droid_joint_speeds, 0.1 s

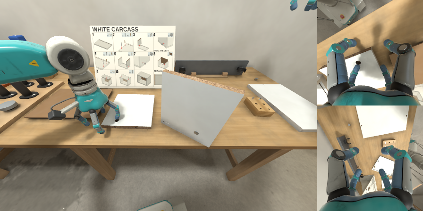R joints 66 78 -46 56 83 -104 -118, 478 -617 333, 0 -3 -100, -34 94 -2, 69, tips 0 -41 123, 41 0 123, 0 41 123, -41 0 123. L joints 54 26 -66 85 -121 86 159, 443 107 34, 0 1 -100, -8 100 1, 82, tips 0 48 123, 48 0 123, 0 -47 123, -47 0 123. Torso joints 521. Base. Head -15 42. Camera 157 -22 321, 72 -19 -67, -26 -97 0

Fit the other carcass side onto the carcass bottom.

[0.01, -0.01, -0.01, -0.03, -0.01, 0.00, -0.02, 0.45, 0.000, 0.000, 0.000, 0.000, 0.000, 0.000, 0.000, 0.000, 0.000, 0.000, 0.000, 0.000, -0.03, -0.06, -0.04, -0.12, -0.04, -0.08, -0.04, 0.35, 0.000, 0.000, 0.000, 0.000, 0.000, 0.000, 0.000, 0.000, 0.000, 0.000, 0.000, 0.000, 0.000, 0.000, 0.000, 0.00, 0.00, 0.00]
